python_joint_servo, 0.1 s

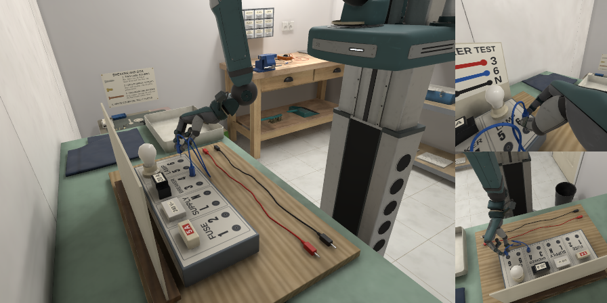R joints 17 68 123 -68 56, 546 -109 116, 63 33 -71, 52 -85 6, 1, tips 16 35 124, 16 58 126, 7 45 63. Torso joints 824. Camera 697 591 461, -34 -81 -47, -91 41 -5
arm.servo_j([0.293, 1.180, 2.140, -1.194, 0.980])
arm.gripper.move(0.001)
arm.move_thumb(0.016, 0.035, 0.124)
arm.move_index(0.016, 0.058, 0.126)
arm.move_middle(0.007, 0.045, 0.063)
torso.move(0.824)

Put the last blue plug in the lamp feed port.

arm.servo_j([0.293, 1.187, 2.136, -1.201, 0.968])
arm.gripper.move(0.000)
arm.move_thumb(0.017, 0.042, 0.122)
arm.move_index(0.017, 0.051, 0.124)
